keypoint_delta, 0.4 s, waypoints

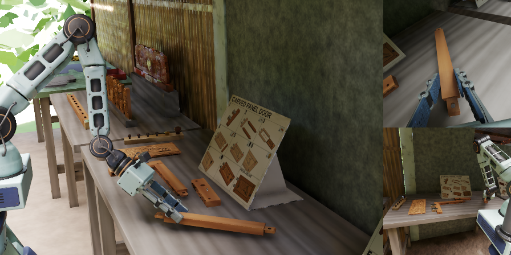R -72 632 1421, 74 63 -22, -28 -1 -96, 35. Base. Camera 686, -1 26 96, 100 5 0

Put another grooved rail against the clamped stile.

R471498551469500402437501445 B500500500
